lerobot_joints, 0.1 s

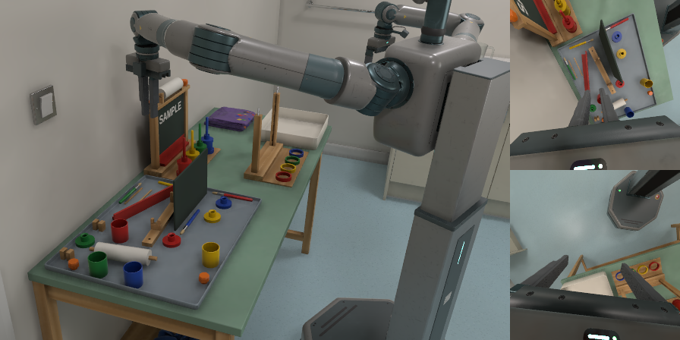R joints 104 75 -90 131 -79 97 -123, 422 -382 1111, 1 0 -100, 0 100 0, 128. L joints 120 59 -123 78 106 -87 117, 626 543 1125, 1 0 -100, -98 -22 0, 22. Torso joints 770. Base. Camera -560 1356 1671, 60 -66 -46, -72 -70 6
{"right_j1.pos": 103.9, "right_j2.pos": 74.8, "right_j3.pos": -90.1, "right_j4.pos": 131.2, "right_j5.pos": -79.0, "right_j6.pos": 97.4, "right_j7.pos": -122.9, "right_grip.pos": 100, "left_j1.pos": 120.3, "left_j2.pos": 59.3, "left_j3.pos": -122.7, "left_j4.pos": 78.1, "left_j5.pos": 105.8, "left_j6.pos": -86.9, "left_j7.pos": 116.6, "left_grip.pos": 17, "t1.pos": 770.2, "forward.pos": 0.0, "left.pos": 0.0, "turn_left.pos": 0.0}

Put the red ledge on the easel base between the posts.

{"right_j1.pos": 103.7, "right_j2.pos": 75.0, "right_j3.pos": -90.2, "right_j4.pos": 130.9, "right_j5.pos": -79.2, "right_j6.pos": 97.3, "right_j7.pos": -123.4, "right_grip.pos": 100, "left_j1.pos": 120.3, "left_j2.pos": 59.1, "left_j3.pos": -122.7, "left_j4.pos": 78.2, "left_j5.pos": 105.9, "left_j6.pos": -87.0, "left_j7.pos": 116.9, "left_grip.pos": 17, "t1.pos": 770.2, "forward.pos": -4.7, "left.pos": 50.4, "turn_left.pos": -2.8}
